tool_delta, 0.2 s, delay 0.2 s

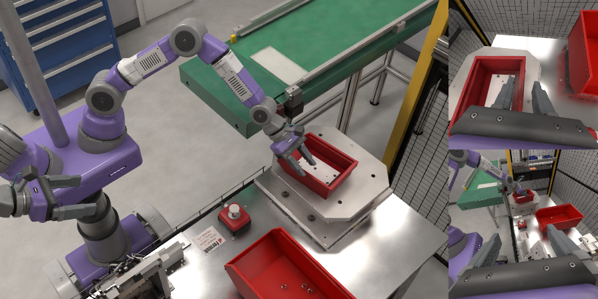R -350 895 627, 78 46 42, 52 -11 -85, 94. L 220 1151 897, 59 70 -41, -72 21 -66, 38. Camera 1378, -2 76 65, 100 3 0

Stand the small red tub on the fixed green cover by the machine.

L481499529505499505497
